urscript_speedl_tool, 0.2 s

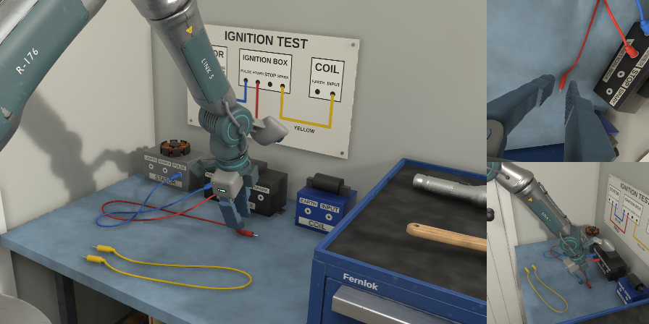R 9 493 968, 14 93 33, 37 -36 86, 24. Base. Camera 1351, 1 36 93, 100 -3 0

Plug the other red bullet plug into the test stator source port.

speedl(in_tool([-0.003, -0.010, 0.006, 0.00, -0.02, 0.03]), a=5)
rq_move(188)
set_base([0.000, 0.000, 0.00])
